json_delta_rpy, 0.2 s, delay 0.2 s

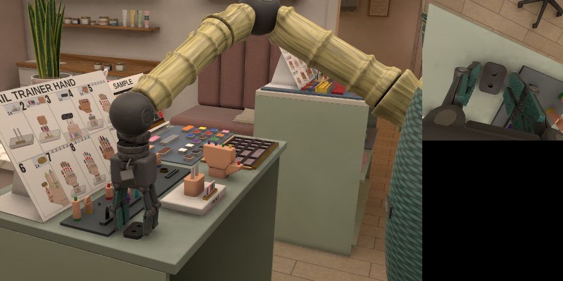R 707 93 26, -1 1 -100, 100 -7 -1, 54. Camera 367 898 481, 21 -93 -30, -97 -23 2

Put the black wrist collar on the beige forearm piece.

{"arm": {"position": {"x": -0.1, "y": 0.0, "z": -0.2}, "rotation": {"roll": -0.1, "pitch": -0.2, "yaw": 0.0}, "grip": 0.12}}
